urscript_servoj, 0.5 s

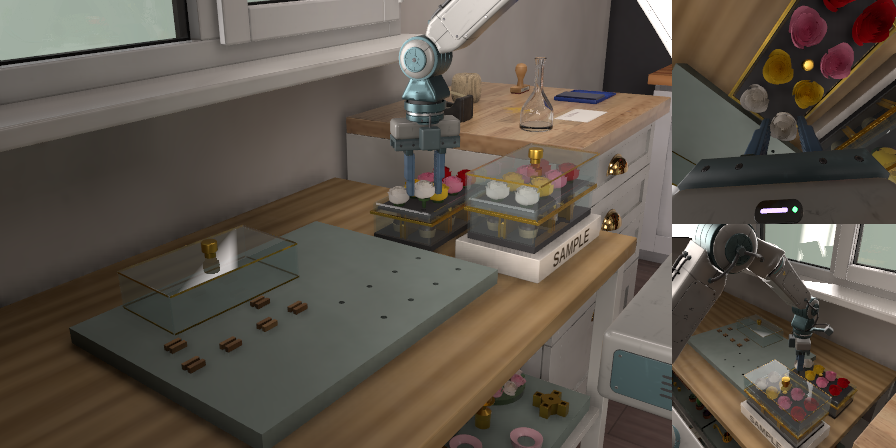R joints 19 33 18 101 -12 48 49, 573 -46 107, 0 0 -100, -70 -72 0, 37. Torso joints 425. Base. Camera -43 949 480, 59 -72 -35, -78 -62 -4
servoj([0.3230, 0.5695, 0.3081, 1.7640, -0.2155, 0.8392, 0.8540])
rq_move(168)
set_torso([0.425])
set_base([0.000, 0.000, 0.0000])

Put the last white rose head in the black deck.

servoj([0.3104, 0.6003, 0.2943, 1.7778, -0.2260, 0.7934, 0.8641])
rq_move(179)
set_base([0.000, 0.000, 0.0004])
